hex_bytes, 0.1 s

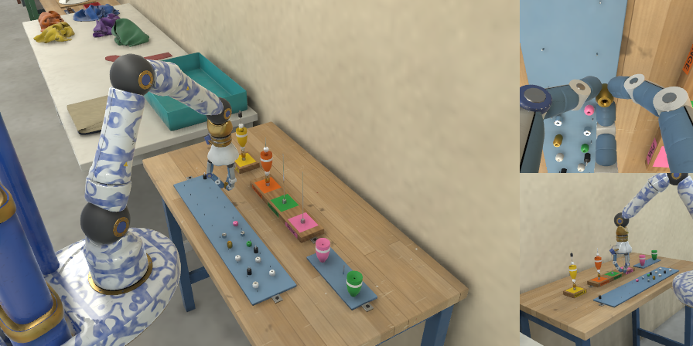R -147 880 1228, 0 100 0, 100 0 5, 9, tips 0 -13 146, 10 5 146, -12 7 146. Base. Camera 979, -3 57 82, 100 5 0

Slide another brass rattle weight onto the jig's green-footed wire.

7DC8C771B7FE80571DFFF800800800800800800800800800800800800
